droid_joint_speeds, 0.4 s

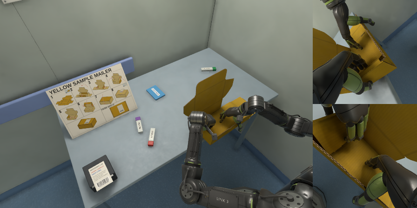R joints 39 14 -41 108 26 -105 36, 452 -50 810, -21 -3 -98, 95 22 -21, 96, tips 16 -8 122, 21 104 125, 4 106 125, -13 107 121, -28 104 102. L joints 48 30 -42 96 71 -80 -45, 498 99 824, 18 5 -98, -7 100 4, 40, tips 15 -21 124, 21 -75 125, 4 -77 125, -12 -73 122, -28 -75 109. Torso joints 341. Base. Camera 123 569 1687, 59 -30 -75, -50 -87 -5

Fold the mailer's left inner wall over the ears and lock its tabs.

[0.00, 0.00, 0.00, 0.00, 0.00, 0.00, 0.00, 0.00, 0.000, 0.000, 0.000, 0.000, 0.000, 0.000, 0.002, -0.002, 0.001, 0.000, 0.000, 0.000, 0.000, 0.000, 0.000, -0.29, 0.21, 0.00, 0.44, -0.40, 0.44, -0.07, 0.73, 0.000, -0.013, -0.002, 0.000, 0.012, 0.000, 0.001, 0.010, 0.001, 0.000, 0.007, 0.000, 0.000, 0.007, 0.000, 0.000, 0.000, 0.000, 0.000]
